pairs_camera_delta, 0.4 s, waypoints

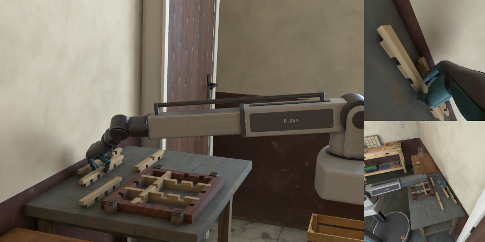R -293 175 1892, 12 77 63, -95 -9 29, 15, tips 15 32 122, 24 61 123, 6 61 123, -8 31 78, -18 32 70. Base. Camera 614, 3 -98 -22

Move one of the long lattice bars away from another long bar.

position x=+0 y=-8 z=-1 grip=-15 thumb thumb_x=+2 thumb_y=+17 thumb_z=-7 index index_x=-2 index_y=-9 index_z=-2 middle middle_x=-1 middle_y=-9 middle_z=-3 ring ring_x=+0 ring_y=-2 ring_z=-7 little little_x=+2 little_y=-1 little_z=-7
